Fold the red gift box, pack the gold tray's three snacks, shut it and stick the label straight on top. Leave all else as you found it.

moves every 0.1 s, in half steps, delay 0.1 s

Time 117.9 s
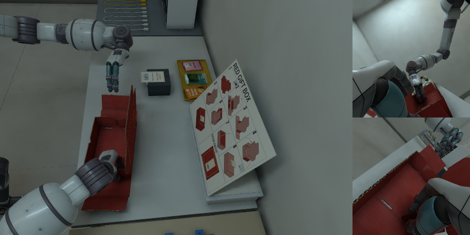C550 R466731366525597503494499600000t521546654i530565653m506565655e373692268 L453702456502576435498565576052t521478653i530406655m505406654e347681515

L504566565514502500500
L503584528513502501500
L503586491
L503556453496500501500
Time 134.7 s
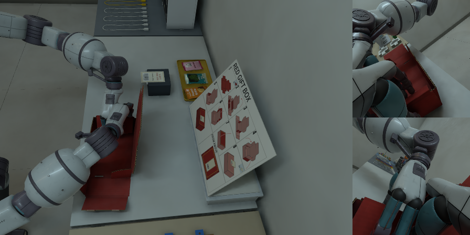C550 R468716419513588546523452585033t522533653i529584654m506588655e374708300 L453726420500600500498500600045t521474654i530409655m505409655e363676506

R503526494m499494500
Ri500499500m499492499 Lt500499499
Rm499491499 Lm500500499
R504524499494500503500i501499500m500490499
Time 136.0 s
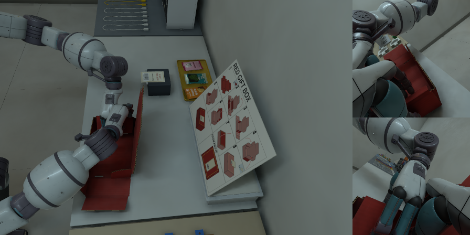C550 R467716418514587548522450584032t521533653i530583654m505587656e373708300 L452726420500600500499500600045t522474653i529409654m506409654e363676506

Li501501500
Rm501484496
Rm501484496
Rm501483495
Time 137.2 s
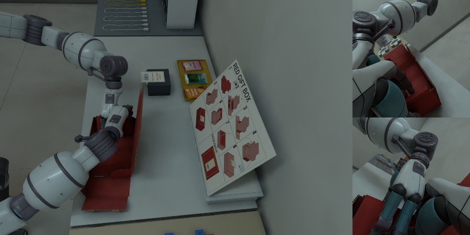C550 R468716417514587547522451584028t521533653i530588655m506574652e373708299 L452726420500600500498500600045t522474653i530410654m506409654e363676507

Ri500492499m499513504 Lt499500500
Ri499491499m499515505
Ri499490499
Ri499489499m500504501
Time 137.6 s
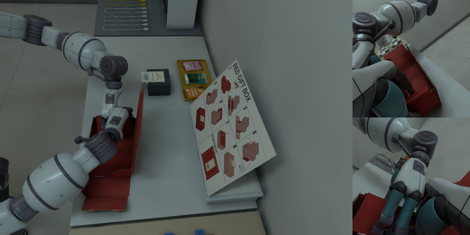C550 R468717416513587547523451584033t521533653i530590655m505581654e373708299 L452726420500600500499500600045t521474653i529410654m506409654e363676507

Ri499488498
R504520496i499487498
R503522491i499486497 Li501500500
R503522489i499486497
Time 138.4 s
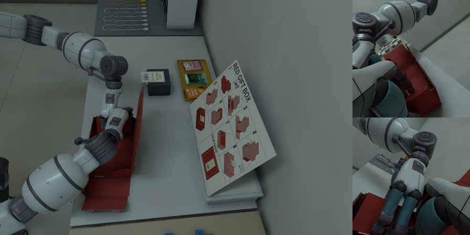C550 R467717415513587548523451584034t521532653i530590656m506583654e372708297 L452726420500600500498500600045t521474653i530409655m506409654e363676507

Ri500479495 Lm500501500
Ri499477494 Lm500502500
Ri499476494 Li499501500
Ri499476494
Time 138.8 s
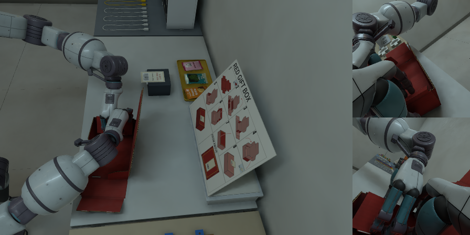C550 R468717414513587548523451584034t521532653i530590656m506583654e372708297 L452726420500600500499500600045t521475653i530409655m506408655e363676507

Ri499475493
Ri499474493 Lm499502500
Ri499473492 L503500500497500500500t500504500i500497500m499498500
Ri500473492 L501496499492500500500t500506500i500494500m499496500
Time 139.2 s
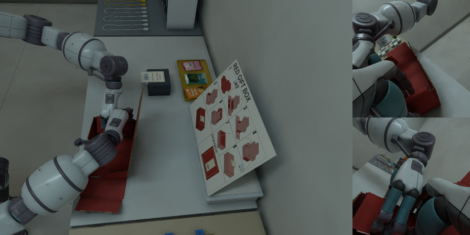C550 R468717414513587548523450584033t521532653i529587655m506583654e372708297 L452726420500600500499500600045t521475653i530410655m506408655e363676507

L501492499486502500500m500495500
L501492499484502502500
Ri499476493 L501492499484502502500m501498500
Rm500501501 L500492497486502500500
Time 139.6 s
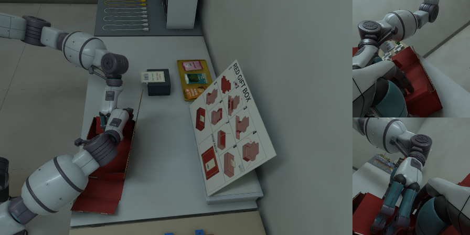C550 R468716414513587548523450584030t521532653i530583654m506582654e372708297 L452723419500599488500512599057t521480653i530404655m505403655e361678507

R500530494m500502501 L501494499489500500500m500501500
R500532494 L501498499
R500534492
R500536492i500478493m501503502
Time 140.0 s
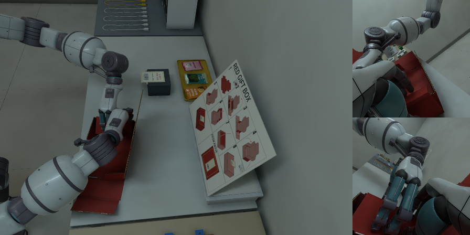C550 R468716414514587548523450584031t521532653i529584655m505583654e372708297 L452722419500599483500517599057t521480653i530404655m505403655e359680507

R501538493
Ri500477492
hold
hold
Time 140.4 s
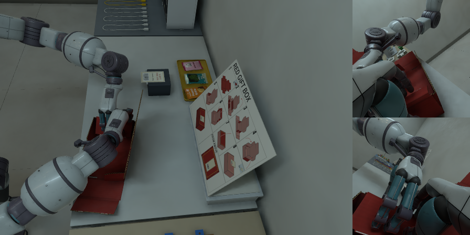C550 R468716413514586549523450583031t521532653i530584655m506584654e372708297 L452722419500599483500517599057t521480653i530404655m505404655e359680507

R500532497 L500458503e505480515
R500526497m499502502 L497418511e506466525
R501522499 L498420542e495462534
R501518499 L498450574499500501500e482468538
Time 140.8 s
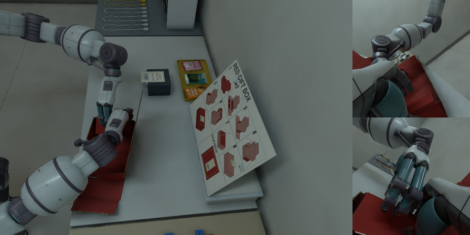C550 R468716413514587548523450584030t521532653i530583655m506583654e372708297 L451709423501599483500517599057t521480653i530404655m505404655e359674512

Ri499477492 L503472595496498504500e472476540
Rm499505502 L507488599494492509500e472484534
Ri499480493m499506503 L514502583488480519500e476494522
Rm500507503 L522508560481468529500
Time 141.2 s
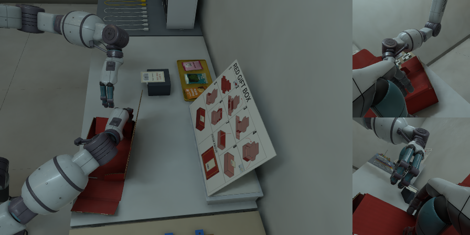C550 R468716414513587547523451584028t521533653i530581654m506581654e373707297 L451705443495597477491522597057t521481653i530404655m505404655e353670520

Ri499481493m500508503 L525512535478464534500
L524516518478462534500
Ri498482494m500509503 L523518511478460534500
Rm500510503 L523516511477460533500
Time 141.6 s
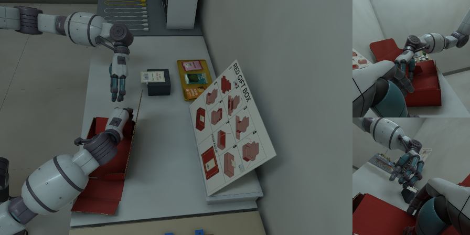C550 R468716414513587547523451584028t521533653i530581654m506581654e373707297 L456707447480588457458532585057t521481653i530404655m505404655e351674519

L521518510477460533500
Ri499482494m500510503 L520522508477460533500e475518503
Ri500483495m500510504 L516526504477460533500
Rm500511504 L513528498477460533500
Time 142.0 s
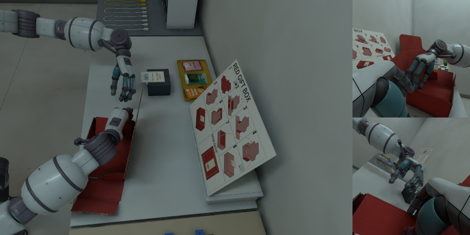C550 R468716414513587547523451584029t521533653i529582654m506582653e373707297 L459709449476575438431531565057t521481653i530404655m505404655e347677518

L508534491477460533500
Ri499483495 L504536487477460533500
Ri499483495m499511504 L498540484477460533500
Ri499484495 L497542480477460533500
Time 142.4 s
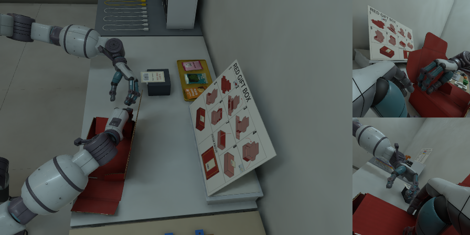C550 R468716413513587547523451584030t521533653i530582655m506583654e373707297 L460716446482553418407518532057t521481653i530404655m505404655e337684519

Rm499512504 L497544480477460533500e452518509
L497542480478462531500e456512511
L497528486486476520500e470508505
Ri500484495
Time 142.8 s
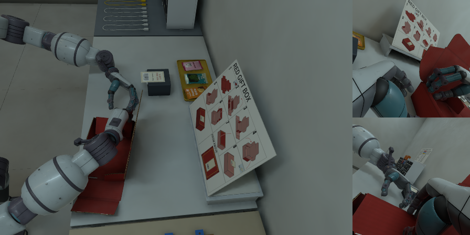C550 R468716413513587547523451584030t521533653i529583655m506583654e373707297 L460722442494537407400500507057t521481653i530404655m505404655e328687520

Rm500512504
Ri500485495m500513504
hold
hold
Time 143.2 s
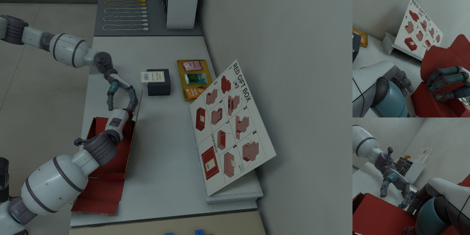C550 R468716413513587547523451584030t521533653i530583654m506584654e373707297 L460723441494537407400500506057t521481653i530404655m505404655e328687520

hold
Rm499512504 L500504500
hold
Rm498512505
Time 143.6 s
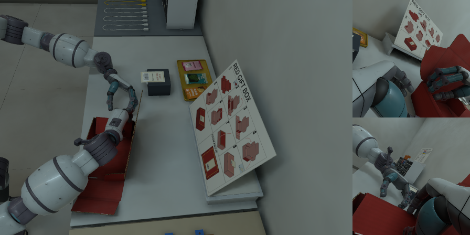C550 R468716413513587547523451584031t521533653i530583654m506584654e373707297 L459723441494537407400500506057t521481653i530404655m505404655e328687520

hold
Ri499485496
Rm499513504
hold
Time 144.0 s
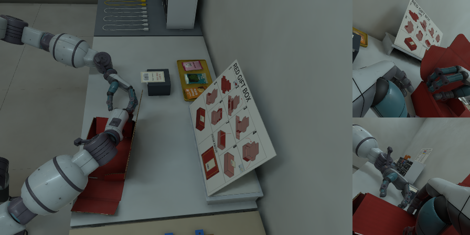C550 R468716413513587547523451584031t521533653i530584655m505584655e373707297 L459723441494537407400500506057t521481653i530404655m505404655e328687520

Lt500507501i500490499m500496499
Rm499512504 Lt500526500i500475496m500478497
Lt500549489i500453486m500456489
Lt500552479i500448477m500449482
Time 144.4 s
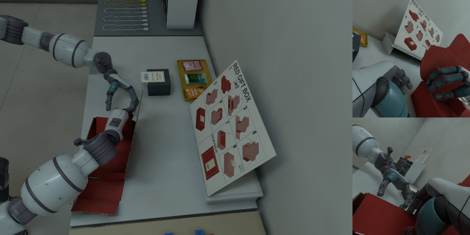C550 R468716413513587547523451584031t521533653i530584655m505584655e373707297 L459723441494537407400500506107t521506653i530377651m505381652e328687520

Lm501459480
Lt500518486i500482488
Rm500512503 Lt502509492m500491493
Lt501503496m500497498
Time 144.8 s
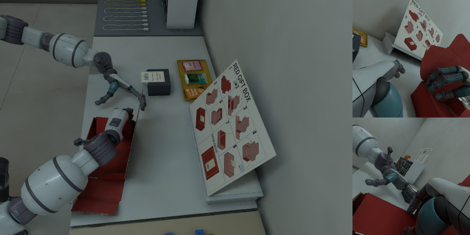C550 R468716413513587547523451584031t521533653i530584655m505584655e373707297 L459723441494537407400500506119t521542633i530341631m506341633e328687520

Ri499484495m500511503 Lt500501498
L503502500
hold
L504514473500504500500
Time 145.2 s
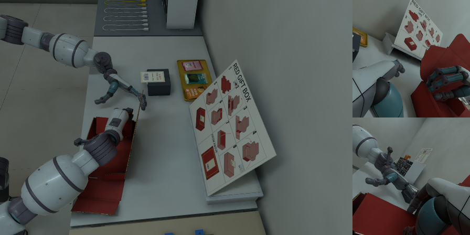C550 R468716413513587547523451584031t521533653i530584655m506584655e373707297 L459723441494537407400500506119t521544630i530340631m506340631e328687520

L502530432500510500500
L498534412501510501500
L500526425501506501500
L499516449e511508486
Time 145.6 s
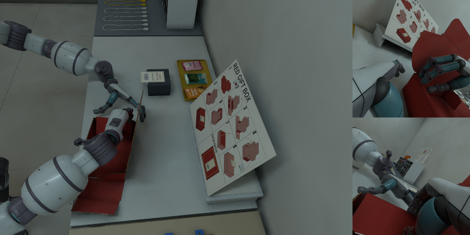C550 R468716413513587547523451584031t521533653i530584655m506584655e373707297 L459728426488538408401500512119t521544630i530340631m506340631e333692513

L498510470e506502494
Rm500510503 L500504483e501502499
L500504483e500504497
L501504487e501502499
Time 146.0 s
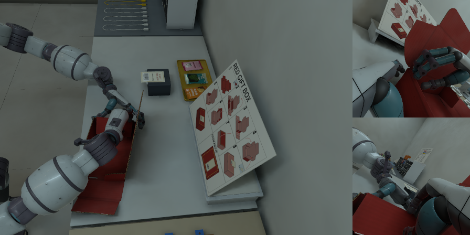C550 R468716413513587547523451584031t521533653i530584655m506584654e373707297 L458729421488538408401500513119t521544630i530340631m506340631e334693512

L504502496e501500499
hold
hold
L501504499t500498502i500503503m500502503
L499504496t500494505i500507506m500506506
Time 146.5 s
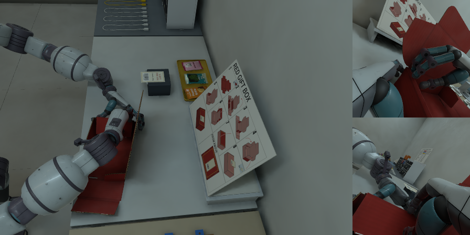C550 R468716413513587547523451584031t521533653i530584655m506584654e373707297 L458729419488538408401500512119t521544630i530340631m506340632e334693512

L497502494t500491509i500510509m500509508
Rm501510504 L499502496t501489509i500511509m500511509
L497504494t501497504i500499499m500511509
L497504492t501499499i501501500m500502501
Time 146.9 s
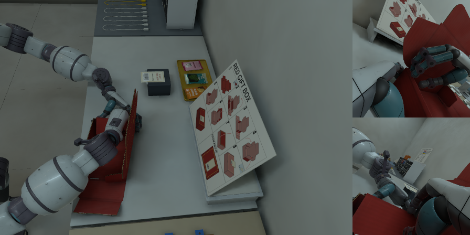C550 R468716413513587547523451584031t521533653i530583654m506584655e373707297 L457729419489538408401500512119t521537637i529348638m506352643e333693512

L498504493t500496501i500503502m500498497
Li500505503
Rm500509503 Lt500495504i500505503m500500499
Ri499485496 L499504496
hold
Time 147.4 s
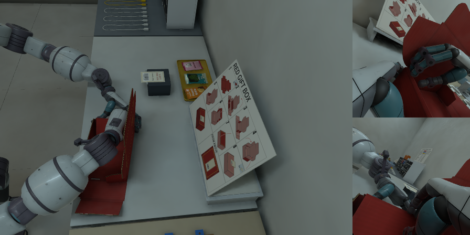C550 R468716413513587547523451584031t521533653i530583654m506584655e373707297 L457729418489538408401500512119t521536637i529348638m506350640e333693512

L500504494500500500500t499498502
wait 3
Lt500498501
R503516500 Lt500499500i500502501
R503514500 L500502497t501500500i500499500
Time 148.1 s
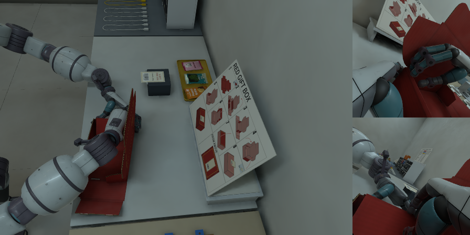C550 R468716413513587547523451584031t521533653i530583654m506584655e373707297 L457729418489538408401500512119t521536639i529348638m506350640e333693512

L500498497499502507500t500500499i500499499m500499499
L501492499500502514500i500499499
L504488499502504516500t500500498i500500499m500498498
Ri499486497 L506488500502504516500t501500499i500499498m500498498
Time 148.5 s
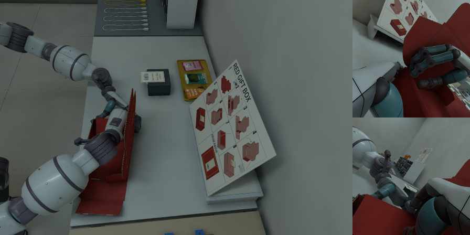C550 R468716413513588546523452584030t521533653i530583654m506584655e373707297 L457728418485537408401493513119t520537637i529346637m506349639e336690514

L504494501t501504495i500496496m500496496
Ri499487497 L503498503500500503500t501504495
Ri499487496 L501502501t500503496
R503516497 Lt501502499m500498499
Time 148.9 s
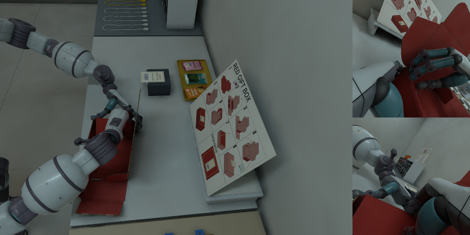C550 R468716413513588546523452584030t521533653i530583655m506584655e373707297 L457726418482536408402488514119t520539633i530343633m506345636e337688515

Ri499488496 Lt502500501i500502502m500500501
Lt502497505i500505505m500503504
Lt500492508i500508508m500508508
Ri499488496 Lt500489508i500503502m500510509
Lt500494506
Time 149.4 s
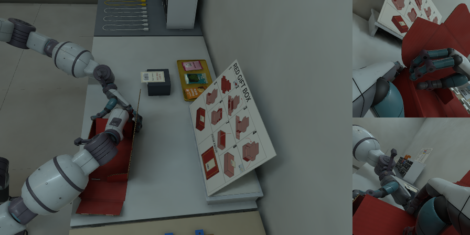C550 R468716413513588546523452585031t521533653i530583655m506584655e373707297 L458726419483536408402488514119t521536638i529346638m506349641e337688515

Lt501498501i500503501m500499498
Lt500501498i500503502m500500497
Ri499489497 Lt500499500i500505504m500502499
Lt500497502i500504503
